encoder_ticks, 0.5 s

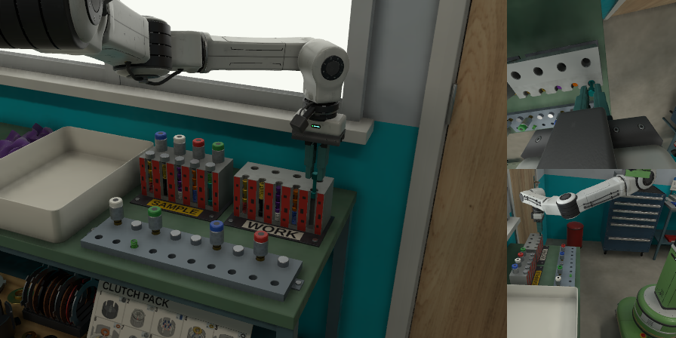R joints -22 67 87 71 -68 -85 -49, 854 -174 943, 0 0 -100, 0 -100 0, 13. Torso joints 548. Base. Camera -131 -412 1434, 84 32 -44, 36 -93 2
1800,2816,3038,2851,1276,1076,1491,13,548,0,0,2048

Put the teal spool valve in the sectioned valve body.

1806,2791,3044,2824,1296,1101,1506,23,548,0,0,2048
